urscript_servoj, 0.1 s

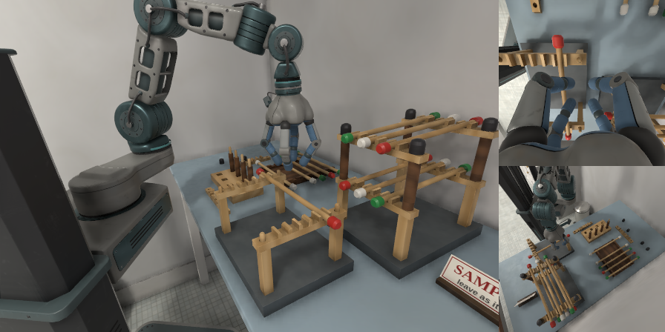R joints 14 82 19 98 0 64 5, 183 -428 204, 0 0 -100, -18 -98 0, 41, tips 0 -30 157, 29 0 157, 0 30 157, -29 0 158. Torso joints 591. Base. Camera -411 -436 431, 91 17 -37, 15 -98 -10
servoj([0.2418, 1.4229, 0.3242, 1.7029, 0.0072, 1.1149, 0.0846])
rq_move(190)
set_thumb([0.000, -0.030, 0.157])
set_index([0.029, 0.000, 0.157])
set_middle([0.000, 0.030, 0.157])
set_ring([-0.029, 0.000, 0.158])
set_torso([0.591])
set_base([0.000, 0.000, 0.0000])

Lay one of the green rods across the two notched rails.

servoj([0.1994, 1.3407, 0.3725, 1.6810, 0.0020, 1.0880, 0.2199])
rq_move(191)
set_index([0.030, 0.000, 0.157])
set_base([0.000, 0.000, 0.0003])
